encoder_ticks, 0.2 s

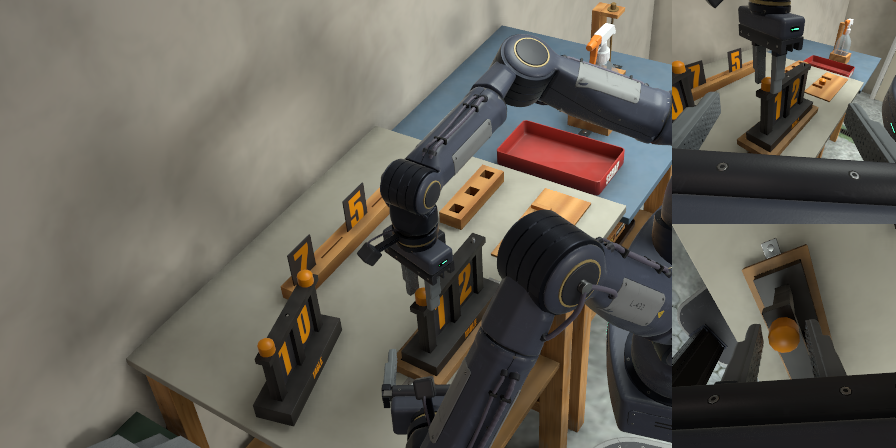R joints -18 72 55 67 -64 87 -168, 457 153 167, -1 -1 -100, 87 -48 0, 37. L joints 33 31 -27 99 56 106 28, 373 334 240, 29 -95 -12, -96 -29 0, 110. Torso joints 577. Base. Camera 56 1143 1259, 36 -67 -65, -92 -37 -13
1849,2870,2677,2807,1324,3042,142,37,2418,2396,1737,3177,2684,3258,2368,110,577,0,0,2048

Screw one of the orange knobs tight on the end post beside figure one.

1848,2870,2676,2807,1324,3042,143,19,2418,2396,1737,3177,2684,3258,2368,110,577,0,0,2048
